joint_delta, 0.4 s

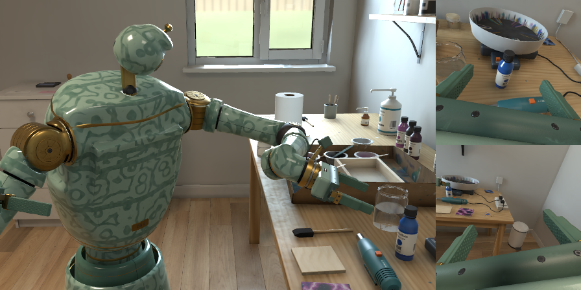R joints 22 43 54 125 -108 89 -71, 478 -418 281, 85 52 -7, 49 -76 43, 110. L joints 92 36 -77 104 49 -122 -52, 708 253 146, 81 48 -34, 51 -86 0, 110. Torso joints 145. Camera 1085 -611 566, -67 68 -31, 71 70 -1

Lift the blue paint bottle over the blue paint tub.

R500500499500500500501500 L500506475460452580473460
